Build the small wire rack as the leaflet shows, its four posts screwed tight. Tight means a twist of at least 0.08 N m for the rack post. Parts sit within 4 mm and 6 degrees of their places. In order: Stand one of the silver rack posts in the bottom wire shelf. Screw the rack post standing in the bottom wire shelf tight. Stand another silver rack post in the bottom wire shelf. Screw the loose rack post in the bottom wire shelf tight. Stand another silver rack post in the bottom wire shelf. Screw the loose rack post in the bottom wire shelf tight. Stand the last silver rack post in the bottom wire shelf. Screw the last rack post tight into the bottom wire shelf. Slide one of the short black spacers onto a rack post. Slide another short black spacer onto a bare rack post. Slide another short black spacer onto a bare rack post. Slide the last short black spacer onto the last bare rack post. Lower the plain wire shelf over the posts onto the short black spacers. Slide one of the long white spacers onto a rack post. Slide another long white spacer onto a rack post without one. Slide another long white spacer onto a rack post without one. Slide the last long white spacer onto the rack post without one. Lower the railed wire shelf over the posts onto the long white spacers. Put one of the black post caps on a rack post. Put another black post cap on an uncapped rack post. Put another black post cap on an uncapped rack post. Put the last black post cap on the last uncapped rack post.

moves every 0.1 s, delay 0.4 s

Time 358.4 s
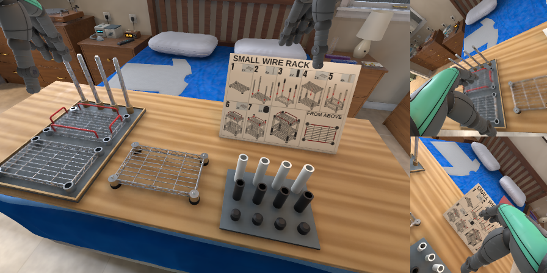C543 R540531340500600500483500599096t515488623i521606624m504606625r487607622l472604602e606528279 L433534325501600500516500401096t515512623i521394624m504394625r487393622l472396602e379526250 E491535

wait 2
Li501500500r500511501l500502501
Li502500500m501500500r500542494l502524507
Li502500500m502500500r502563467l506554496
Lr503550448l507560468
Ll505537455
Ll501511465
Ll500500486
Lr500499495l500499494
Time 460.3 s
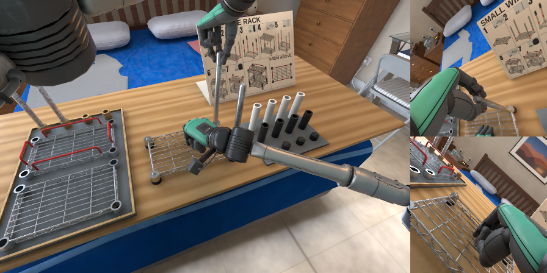C547 R482612343474592530441460570000t521544580i517551625m506544574r490540566l478538560e584570273 L505556372501600497558497418008t515466625i523445626m506442626r490458558l478459553e453514299 E506539

Ri500499499 L499501503
hold
hold
L500501501501500500500
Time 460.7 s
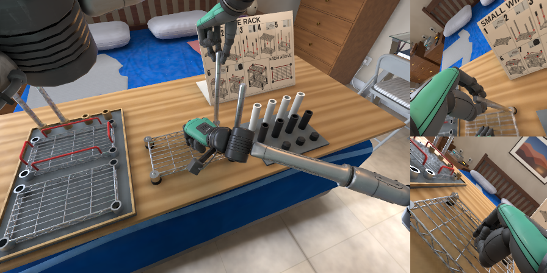C547 R482612343474592530441460570000t521544580i517551625m506544574r490540566l478538560e584570273 L505556373501600497558497418008t515466625i523445626m506442626r490458558l478459553e454514299 E506539

L500502500
L500501499502500500500
L500501499
hold
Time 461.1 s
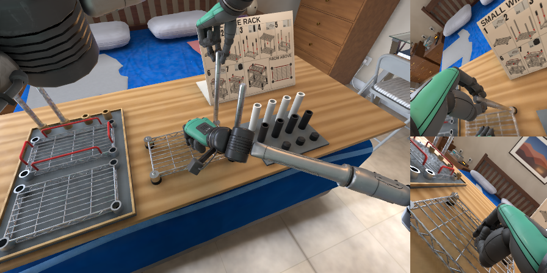C547 R482612343474592530441460570000t521544580i517551625m506544574r490540566l478538560e584570273 L505556373501600496558496418008t515466625i523445626m506442626r490458558l478459553e454514299 E506539

hold
hold
L501501502
hold
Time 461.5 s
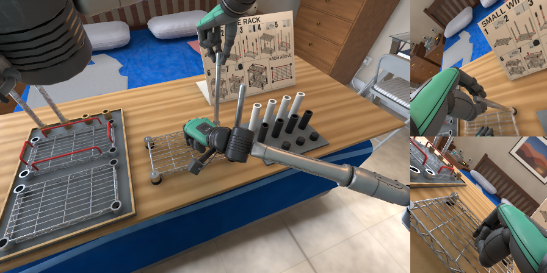C547 R482612343474592530441460570000t521544580i517551625m506544574r490540566l478538560e584570273 L505556372501600499558498418008t515466625i523445626m506442626r490458558l478459553e452514299 E506539

L501501503
L501501503
Lt498493498
hold
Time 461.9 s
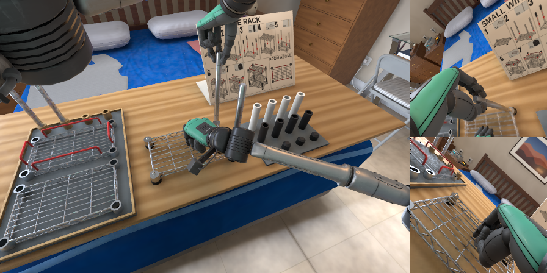C547 R482612343474592530441460570000t521544580i517551625m506544574r490540566l478538560e584570273 L506556372501600499558498418008t515466625i523445626m506442626r490458558l478459553e452514299 E506539

hold
L499501502
hold
L498501502
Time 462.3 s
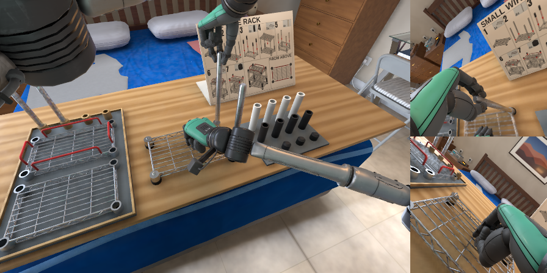C547 R482612343474592530441460570000t521544580i517551625m506544574r490540566l478538560e584570273 L506556373501600499558498418008t514466625i523445626m506442626r490458558l478459553e453514299 E506539

hold
hold
hold
hold
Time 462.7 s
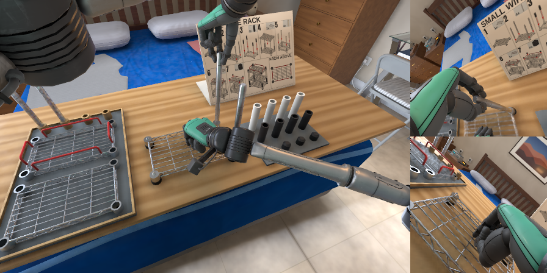C547 R482612343474592530441460570000t521544580i517551625m506544574r490540566l478538560e584570273 L506556373501600499558498418008t514466625i523446625m506441626r490458558l478459553e453514299 E506539

L500501503
hold
L501501503
Ri500500499
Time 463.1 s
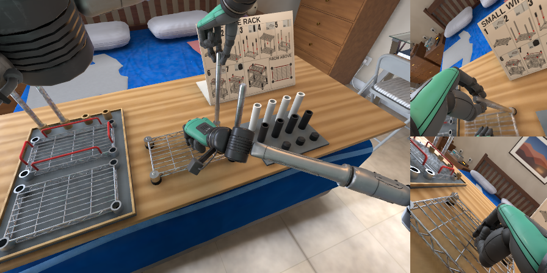C547 R482612343474592530441460570000t521544580i517551625m506544574r490540566l478538560e584570273 L505556373501600499558498418008t514466625i523446625m506441626r490458558l478459553e453514299 E506539

hold
Lt500493498
hold
L499501502
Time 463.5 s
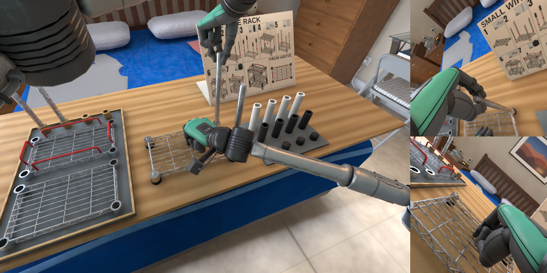C547 R482612343474592530441460570000t521544580i517551625m506544574r490540566l478538560e584570273 L506556373501600499558498418008t514466625i523446625m506441626r490458558l478459553e453514299 E506539

hold
L498501501
L499503501
L499504502
L500505502
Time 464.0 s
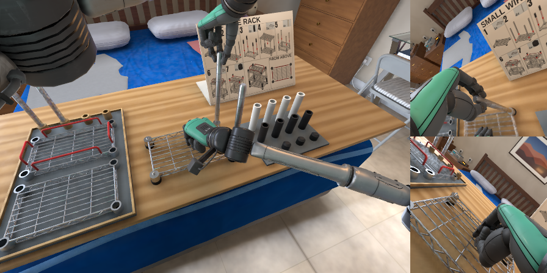C547 R482612343474592530441460570000t521544580i517551625m506544574r490540566l478538560e584570273 L506556373501600499558498418008t514467625i523446625m506441626r490458558l478459553e453514299 E506539

Ri500501500 L500505502
L500501502
hold
hold
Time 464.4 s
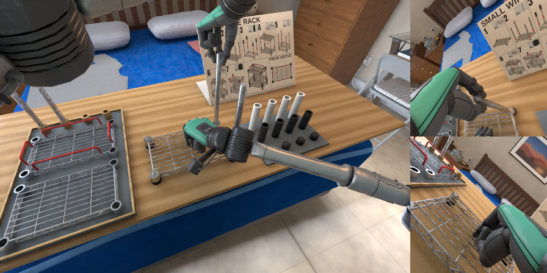C547 R482612343474592530441460570000t521544580i517551625m506544574r490540566l478538560e584570273 L506557373501600499558498418008t514467625i523446625m506442626r490458558l478459553e453515299 E506539

hold
hold
hold
L499501501500508500500
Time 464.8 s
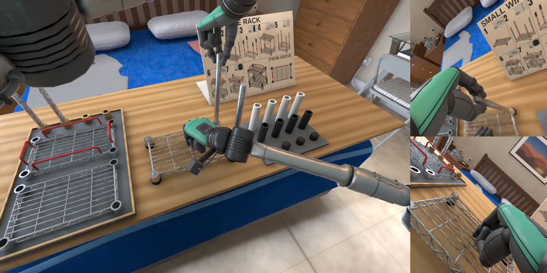C547 R482612343474592530441460570000t521544580i517551625m506544574r490540566l478538560e584570273 L506557373501600499558498418008t514467625i523446625m506442626r490458558l478459553e453515299 E506539

L500501501500515499500
L499501502500519499500
L499502502500517500500
Ri500500499 L500503502500505500500
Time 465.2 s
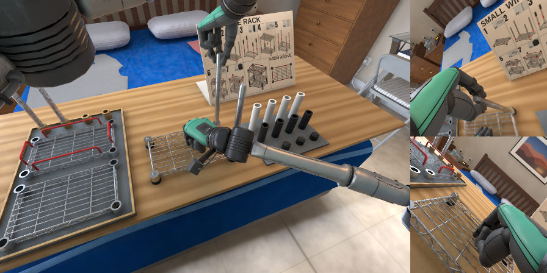C547 R482612343474592530441460570000t521544580i517551625m506544574r490540566l478538560e584570273 L506557373501600499558498418008t514467625i523446625m506442626r490458558l478459553e453515299 E506539

L500502502500490500500
L500502502500482500500t501492498
L500502502500481500500
L500502502500488500500
